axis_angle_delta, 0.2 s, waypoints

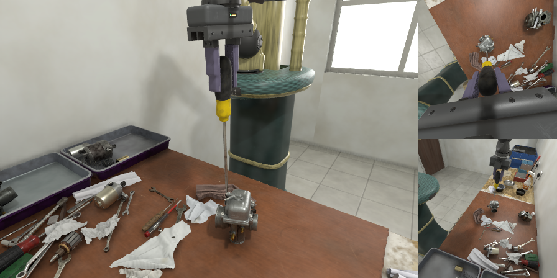R 558 245 347, -1 2 -100, 99 -12 -1, 33. Camera 923 501 437, -71 -57 -41, -62 79 -3

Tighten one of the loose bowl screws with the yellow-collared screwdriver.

position: 0.0 -0.1 0.3; rotation: 0.40 0.10 0.91 0.1; gripper: 2.4
